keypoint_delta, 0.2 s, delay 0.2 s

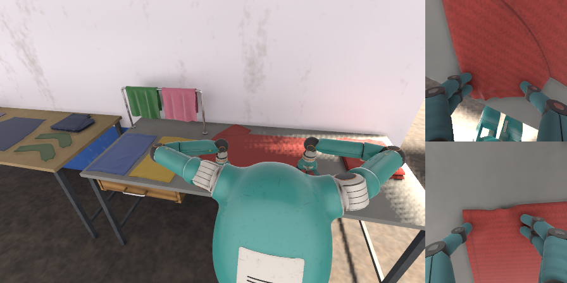R 437 859 875, 0 100 0, -97 0 24, 84, tips 0 -51 145, 12 50 146, -12 50 146. L 3 860 886, -2 100 -6, 97 3 24, 84, tips 0 51 146, 12 -50 147, -12 -50 147. Base. Camera 1683, -3 55 83, 100 6 0

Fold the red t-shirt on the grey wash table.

R500506500505500500496500502t500499500i500501500m500500500 L500505500504500501496499499t500500500i500500500m500500500 B500500500
